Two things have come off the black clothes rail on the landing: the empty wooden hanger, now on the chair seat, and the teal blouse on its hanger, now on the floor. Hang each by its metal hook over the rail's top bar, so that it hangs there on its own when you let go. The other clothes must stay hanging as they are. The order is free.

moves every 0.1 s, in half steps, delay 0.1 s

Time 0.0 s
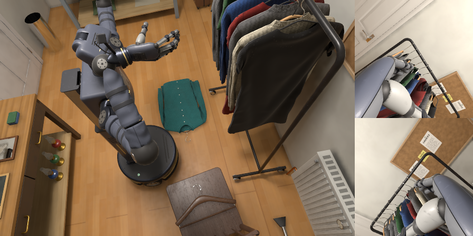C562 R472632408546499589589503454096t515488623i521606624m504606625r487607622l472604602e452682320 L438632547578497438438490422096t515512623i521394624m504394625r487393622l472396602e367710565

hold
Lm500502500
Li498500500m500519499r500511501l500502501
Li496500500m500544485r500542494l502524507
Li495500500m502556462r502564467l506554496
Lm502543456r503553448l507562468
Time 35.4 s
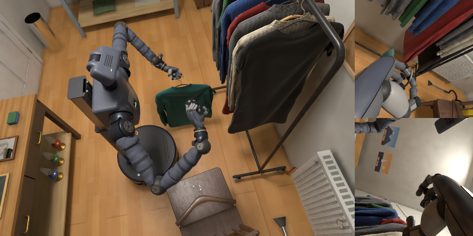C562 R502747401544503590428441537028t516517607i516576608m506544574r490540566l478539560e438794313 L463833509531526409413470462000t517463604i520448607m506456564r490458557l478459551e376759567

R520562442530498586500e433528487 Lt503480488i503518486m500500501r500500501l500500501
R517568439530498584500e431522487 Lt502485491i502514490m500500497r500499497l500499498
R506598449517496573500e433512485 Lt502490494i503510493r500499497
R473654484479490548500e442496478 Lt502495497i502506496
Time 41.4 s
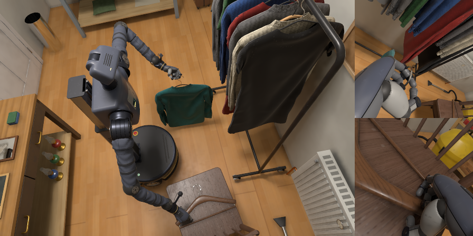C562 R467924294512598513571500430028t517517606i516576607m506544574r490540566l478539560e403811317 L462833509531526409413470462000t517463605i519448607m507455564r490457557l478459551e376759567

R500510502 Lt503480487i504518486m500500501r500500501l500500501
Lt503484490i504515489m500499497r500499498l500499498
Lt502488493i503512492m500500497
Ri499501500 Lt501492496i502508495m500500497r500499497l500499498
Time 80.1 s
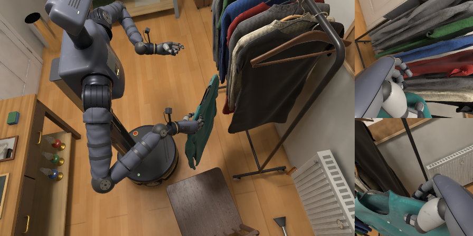C562 R496751385535553577591500458021t515525624i519560625m504561625r487561622l472559609e396721304 L477741491585500448453455424037t515489613i515417615m506456574r490460566l479461559e385711561

R499482408500520500500i500477490r500497499l501496499 L482516521504520502500
R504482417502524500500 L483512519504516502500
R509484431502528500500e463504511 L487510517504514500500
R515484455500530500500i504474488e481526519 L489510515504514500500
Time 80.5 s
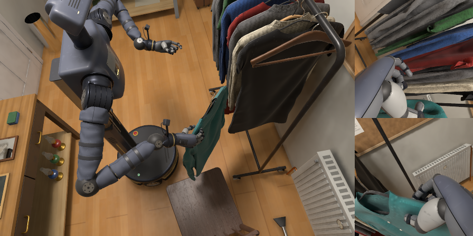C562 R497747366547553571583500445021t513525624i516560625m504561625r487561622l471559610e387716302 L473744495577502437443457430037t515489613i515417615m506456574r490460566l479461559e380701565

R518486479500530498500e498548528 L491510513502512502500
R522486496502528498500e513562535 L495506508
R524486504502528500500i500477489e525566538 L498502504
R525486508500528500500e533564542 L500500500
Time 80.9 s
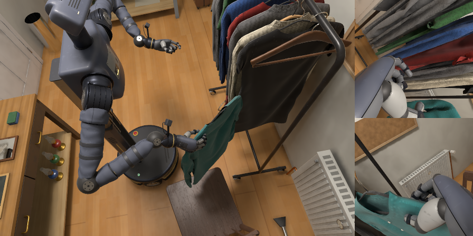C562 R502744361561553559570500428021t514524624i520559625m505560625r487561622l472559610e389727308 L471746496573503432439457433037t515489613i515417615m506456574r490460566l479461559e379697566

R527486510500528498500i498481492m500492497e540562547
R529482514502528498500t501542483i494489496e550562552
R534476522502528498500
R543466539500526498500t504542482i496484493m500493497l502495499
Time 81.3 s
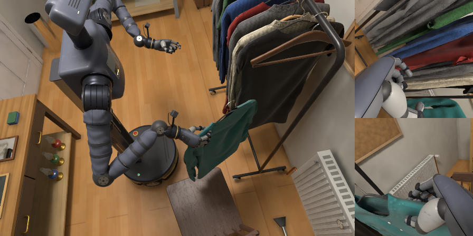C562 R509741363572553545553500415021t512523624i523558625m504560625r487561622l471560610e400741320 L471746496573504432439458433037t515489613i515417615m506456574r490460566l479461559e379697565

R552458552500524498500t503541483i497481492
R555452560502522500500
R555450564502522498500t504540483i498480491l503496499e619526595
R555448566502520498500
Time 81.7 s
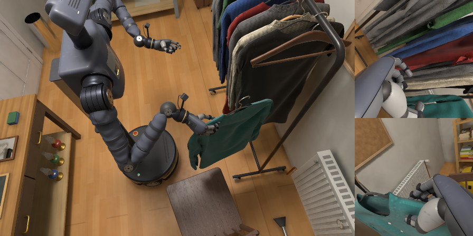C562 R520732374578553531537500407021t513524624i524559626m504560625r487561622l471559610e425750340 L471746496573504432439457433037t515489613i515417615m506456574r490460566l479461559e379697565

R555448564502518498500t504541483i496482492
R555444562500516498500
R554440556500516498500
R554436548502512498500i497480491e583458570
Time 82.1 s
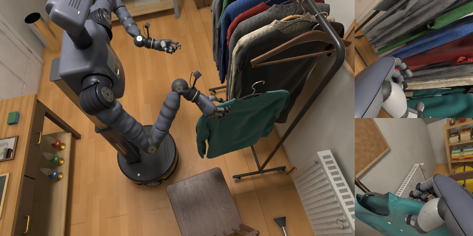C562 R532720388582553520524500403021t513524624i523559625m504560625r487561622l472559610e447747361 L471746496573504432439458433037t515489613i515417615m506456574r490460566l479461559e379697565

R555432540502508498500e582444546
R554426530500506496500e575438535
R552424522t504541483i494483492l503496498e565440537
R552422520500502498500e559438538
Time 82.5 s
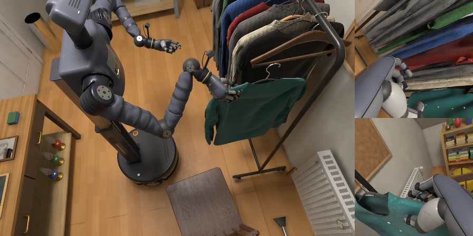C562 R545705396584553515518500402020t514523624i527558625m504560625r487561622l473560610e463734371 L471746497573503432439457433037t515489613i515417615m506456574r490460566l479461559e379697565

R552422520
R552422520t505541482i496480491l502498499
R550426520502502498500
R543432517
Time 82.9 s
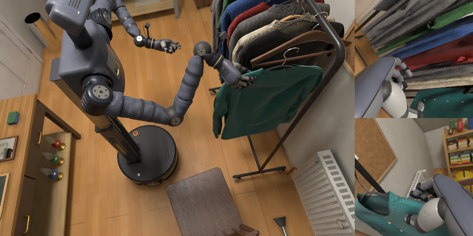C562 R556689401584553514517500401021t514524624i525559625m504560625r487561622l473560609e474720380 L471746496573503432439457433037t515489613i515417615m506456574r490460566l479461559e379697565

R535444513
R527456510
R523464508
R517472507
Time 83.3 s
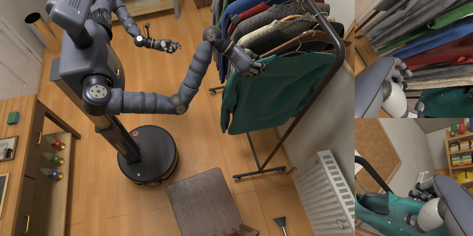C562 R564678404584553514516500401021t514524624i526559625m504560625r487561622l473560609e478709385 L471746496573503432439457433037t515489613i515417615m506456574r490460566l479461559e379697565

R512478505
R506486504e506484500
Rt506541482i494479490l502499499
hold
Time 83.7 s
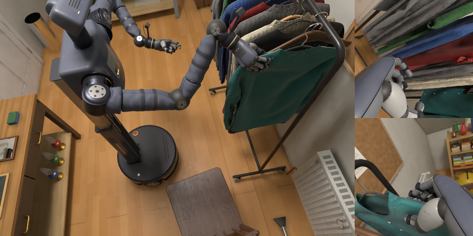C562 R567674405584553514516500401021t514524624i526559625m504560625r487561622l473560609e479706385 L471746497573503432439457433037t515489613i515417615m506456574r490460566l479461559e379697565

hold
R498498498i496478490l501500500
R500498500500502498500
R510496501
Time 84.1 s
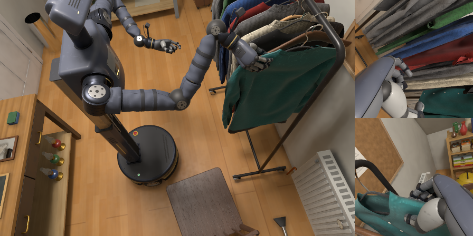C562 R567674405584553514516500401020t515524624i526559625m504560625r487561622l475560608e479706385 L471746496573504432439457433037t515489613i515417615m506456574r490460566l479461559e379697565

R522494504500500498500
R530494504t507541482i492478490r501496499l499499500
R532496504
R536498503
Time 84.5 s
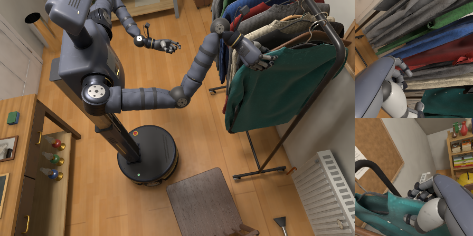C562 R572674405584553513515500401021t515524624i524559625m504560625r487561622l474561609e480702387 L471746496573503432439457433037t515489613i515417615m506456574r490460566l479461559e379697565

R536500505l499500500
R534504505
R529508506
R522514502
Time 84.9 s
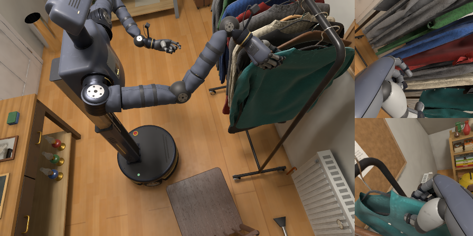C562 R580675407584553513515500401020t515526624i519561626m504561625r488560621l473561609e481697390 L471746496573503432439457433037t515489613i515417615m506456574r490460566l479461559e379697565

R516520501
R512524501
R508524501
R504522502
